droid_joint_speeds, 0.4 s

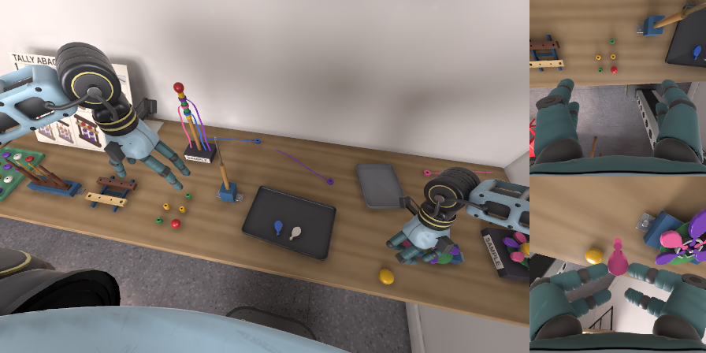R joints 92 57 -122 107 -90 76 -67, 366 -291 71, -27 -13 -95, 44 -90 0, 20, tips 19 -18 109, 19 19 109, -19 16 108, -19 -16 108. L joints 32 87 -27 132 -88 95 -47, 348 323 244, 0 0 -100, 0 -100 0, 112, tips 19 66 131, 19 -66 131, -19 -66 131, -19 66 131. Torso joints 735. Base. Camera 123 18 644, 55 14 -82, 24 -97 0

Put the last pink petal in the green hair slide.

[-0.08, 0.31, 0.01, -0.33, -0.12, -0.02, -0.74, 0.85, 0.000, 0.000, 0.000, 0.000, 0.000, 0.000, 0.000, 0.000, 0.000, 0.000, 0.000, 0.000, 0.01, -0.01, 0.00, 0.00, 0.00, 0.01, 0.00, 0.00, 0.000, 0.000, 0.000, 0.000, 0.000, 0.000, 0.000, 0.000, 0.000, 0.000, 0.000, 0.000, -0.003, 0.000, 0.000, 0.000]
